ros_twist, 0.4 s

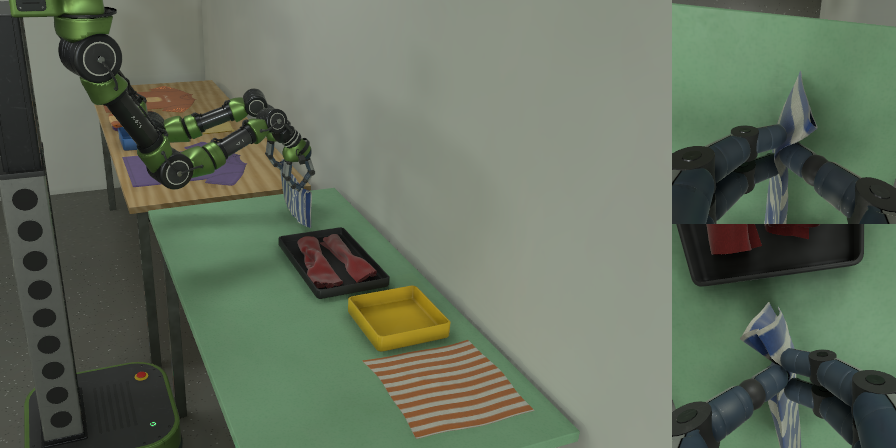R 671 -74 161, 8 0 -100, -100 3 -8, 0, tips 0 -6 142, 12 6 144, -12 7 144. L 676 126 161, 8 0 -100, 100 -1 8, 0, tips 0 6 142, 12 -7 145, -12 -8 145. Base. Camera -16 -2047 1014, 35 84 -43, 93 -37 3

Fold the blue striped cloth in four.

right_twist: {linear: {x: -0.036, y: 0.008, z: -0.020}, angular: {x: 0.00, y: -0.06, z: 0.03}}
right_gripper: {position: 0.000}
right_thumb: {thumb_x: 0.000, thumb_y: 0.000, thumb_z: 0.000}
right_index: {index_x: 0.000, index_y: 0.000, index_z: 0.000}
right_middle: {middle_x: 0.000, middle_y: 0.000, middle_z: 0.000}
left_twist: {linear: {x: -0.041, y: 0.009, z: -0.021}, angular: {x: 0.00, y: -0.06, z: 0.00}}
left_gripper: {position: 0.000}
left_thumb: {thumb_x: 0.000, thumb_y: 0.000, thumb_z: 0.000}
left_index: {index_x: 0.000, index_y: 0.000, index_z: 0.000}
left_middle: {middle_x: 0.000, middle_y: 0.000, middle_z: 0.000}
cmd_vel: {linear: {x: 0.000, y: 0.000}, angular: {z: 0.000}}
